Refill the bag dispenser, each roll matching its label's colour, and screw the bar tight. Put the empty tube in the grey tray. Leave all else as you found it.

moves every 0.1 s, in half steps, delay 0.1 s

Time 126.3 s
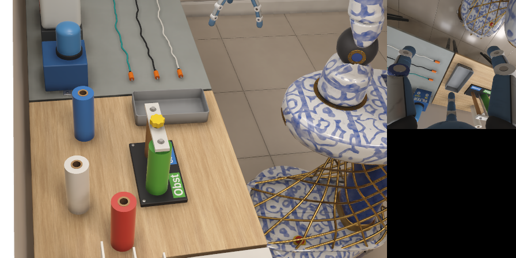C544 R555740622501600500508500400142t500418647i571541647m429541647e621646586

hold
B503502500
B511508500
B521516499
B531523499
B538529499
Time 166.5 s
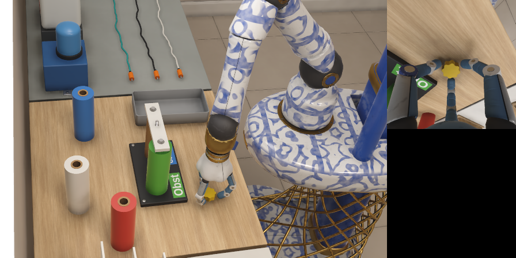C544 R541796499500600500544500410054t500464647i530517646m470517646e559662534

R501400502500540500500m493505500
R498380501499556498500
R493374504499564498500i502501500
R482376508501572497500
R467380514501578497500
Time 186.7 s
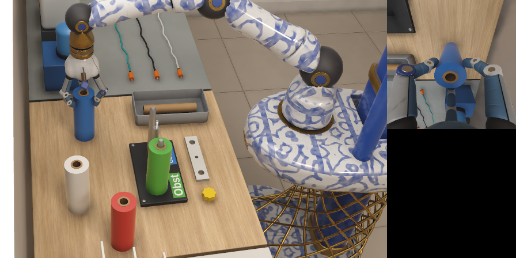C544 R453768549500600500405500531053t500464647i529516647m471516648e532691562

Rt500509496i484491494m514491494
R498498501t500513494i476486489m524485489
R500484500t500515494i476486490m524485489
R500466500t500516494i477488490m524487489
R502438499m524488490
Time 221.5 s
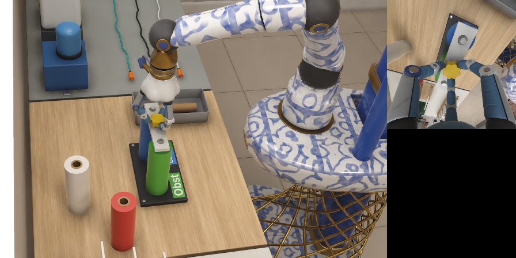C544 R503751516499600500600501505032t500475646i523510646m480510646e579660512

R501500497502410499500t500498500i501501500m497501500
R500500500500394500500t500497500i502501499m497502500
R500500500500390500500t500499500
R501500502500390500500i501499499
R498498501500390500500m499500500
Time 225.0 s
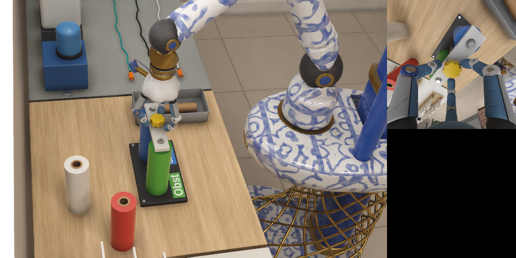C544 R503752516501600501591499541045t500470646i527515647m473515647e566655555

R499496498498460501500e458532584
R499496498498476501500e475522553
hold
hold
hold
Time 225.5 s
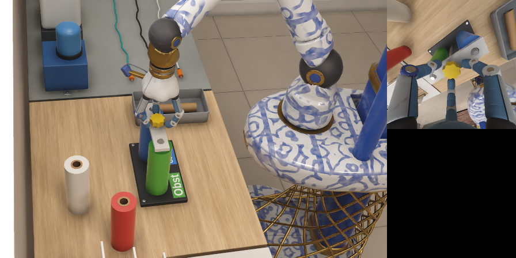C544 R503751516500600500579500561045t500470646i527515647m473515647e560660566

R500500500500502500500t500503500i497499500m504498500
R500500500500504500500t500509500i492496500m508496500e496506509
R501500502500508500500t500512500i489494500m511494500e494508513
R501502502500520500500t500502499i496498498m504498498e498504508
R502500499500554500500t500503498i493496497m506497497
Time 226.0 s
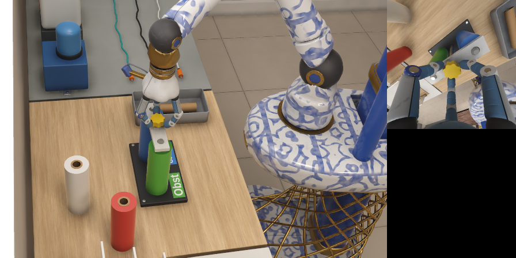C544 R503752516500600500581500558033t500476647i522513647m479512647e560661568

R500500500499588498500t500505496i492496495m507496495
R500500500499604498500
R500498500500610500500t500507498i490496496m507495497
R502498499500610500500t500507497m508494496
R502498499500610500500t500508497i490495496
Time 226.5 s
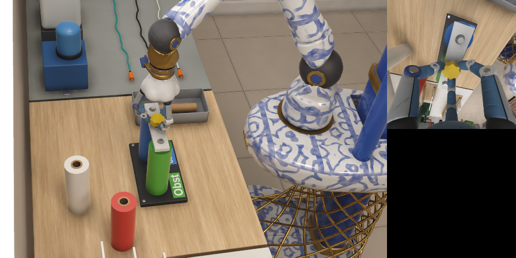C544 R503752516500600500599500487031t500476646i521511646m481511645e562658562

R502498499500610500500
R502498499500610500500
R502496499500610500500
R503498501499610498500
R502498499499610498500
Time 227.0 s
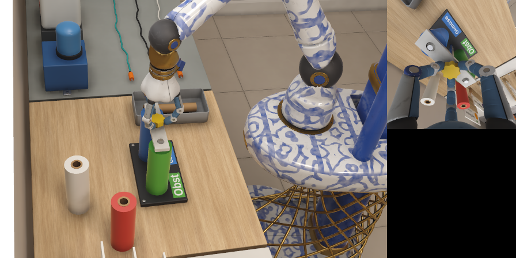C544 R503752516500600500542500409030t500476646i520511646m480510645e566655555

R502496499500610500500
R502498499500610500500
R502498499500610500500
R502496499500612500500
R503496498500610500500i493494496
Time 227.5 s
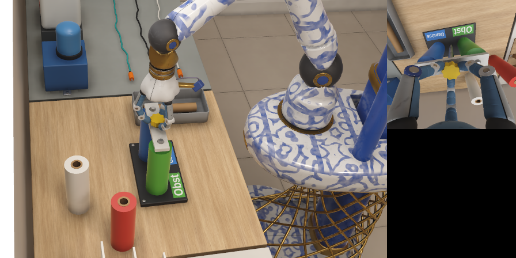C544 R503752516500600500438500422030t500476646i519511646m480510646e569654549

R503498498499610498500
R503498498499608498500
R503498498500608500500
R503498498500610500500
R502498496500610500500m509492496
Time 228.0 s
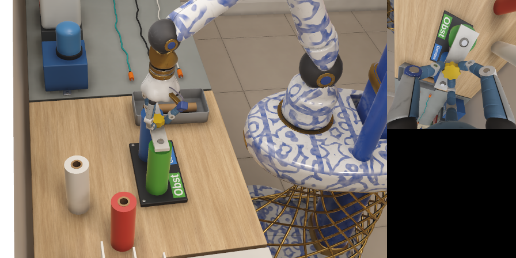C544 R503752516500600500401500510030t500477645i520511646m480512646e570653545

R502498496499610498500
R502496496497608499500
R502498496498610501500
R502498496500610500500
R502498496500610500500
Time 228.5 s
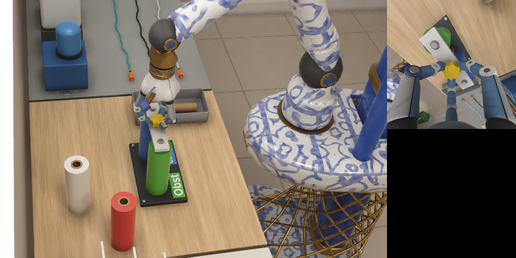C544 R503752516500600500447500584030t500477645i520512646m480512646e571653542

R501498497500608500500
R501498497499612498500
R501498497499610498500i490492496
R501498497500610500500
R501498497500608500500
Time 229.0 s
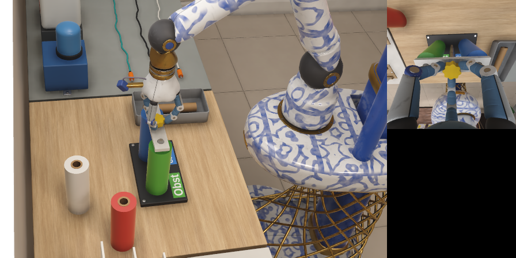C544 R503752516500600500552500585030t500477645i521512646m481511646e573653538

R501498497500604500500
R501500497500584500500i489494495m506492496e511502466
R502500499500560500500e518510435
R502500499500548500500e525520410
R501500497500546500500e525530398
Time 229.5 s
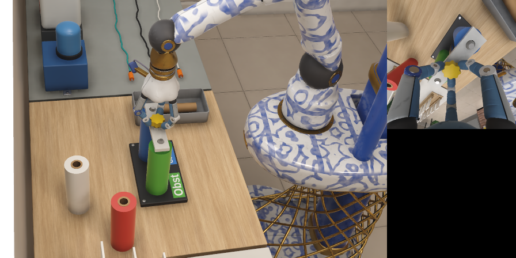C544 R503752516500600500595500530030t500476646i521510646m481510645e575654530

R501498497500538500500e519534408
R501498497500522500500
hold
hold
R501500497502496499500t500506498i494496498m504496498e502506487
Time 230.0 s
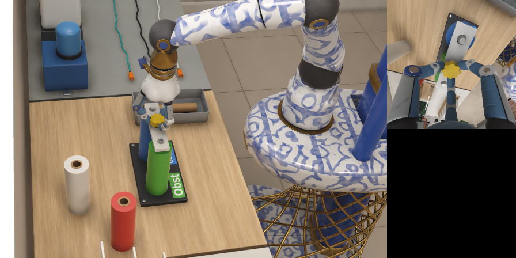C544 R503752516500600499600500502030t500476646i521510646m481510645e579659514

Rt500501500i498499500m501499500e503508485
R501500497500490500500t500499500i501500500m499500500
R502500499500478500500t500498500i501501500m498501500e501502495
R500502500500444500500t500498500i501501500m498501500
R500502500500412500500t500498500i502501500m497502500
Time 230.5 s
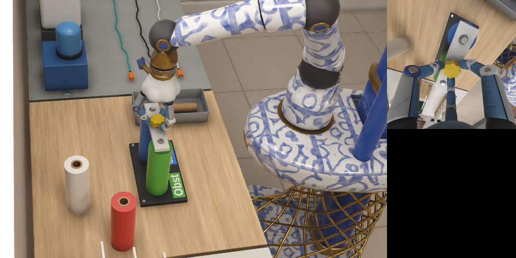C544 R503752516500600500599500515034t500474646i523512646m480510645e579660512

R498500501500394500500t500497500i502500499
R500498500501390502500t500499500
R500498500501390502500t500499500m497502500
R501498502500390500500
R500500500500392500500
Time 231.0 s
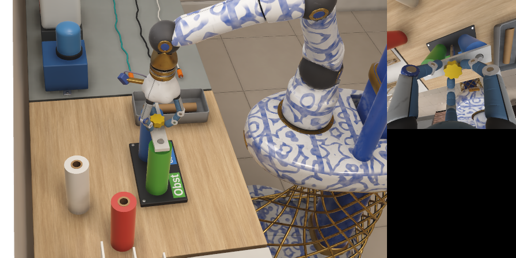C544 R503752516500600500553500585040t500471646i526513646m477512646e578657519

R500500500500394500500t500499500i501501501m498502501
R500498500500394500500
R500498500500392500500t500499500i501502501
R500500500500390500500t500499500
R501500502500392500500m499501500
